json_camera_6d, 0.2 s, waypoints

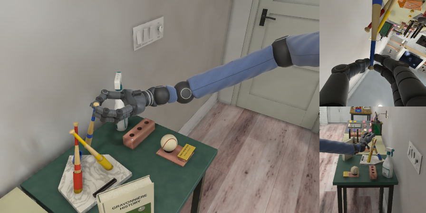R -201 7 791, -77 19 -60, 53 72 -45, 6, tips 0 -17 176, 15 10 178, -15 13 178. Base. Camera 758, 1 -83 -56
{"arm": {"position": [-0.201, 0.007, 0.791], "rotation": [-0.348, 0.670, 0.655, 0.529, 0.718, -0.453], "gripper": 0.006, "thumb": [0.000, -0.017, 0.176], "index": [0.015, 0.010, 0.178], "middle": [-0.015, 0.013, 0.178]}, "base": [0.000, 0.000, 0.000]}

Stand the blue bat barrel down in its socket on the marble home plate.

{"arm": {"position": [-0.214, 0.022, 0.785], "rotation": [-0.380, 0.650, 0.658, 0.555, 0.729, -0.400], "gripper": 0.000, "thumb": [0.000, 0.006, 0.164], "index": [0.015, -0.008, 0.169], "middle": [-0.015, -0.007, 0.169]}, "base": [0.000, 0.000, 0.000]}
